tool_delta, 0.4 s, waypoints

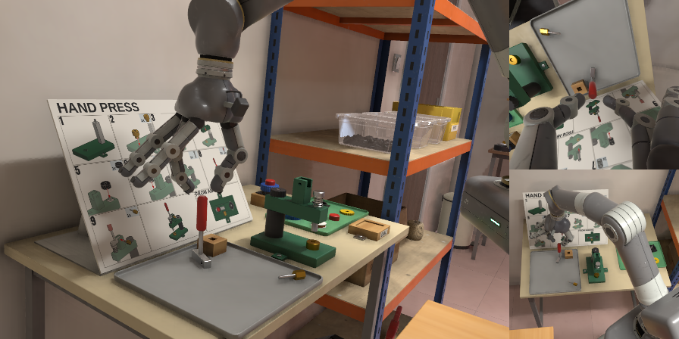R -71 192 773, -3 100 -2, -86 -4 -51, 31, tips 0 -28 175, 30 122 159, 0 26 178, -30 124 157. Camera 343, 2 21 98, 100 -9 0

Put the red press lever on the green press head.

R501497562500500504501t500500500i500503497m500500500r500501500
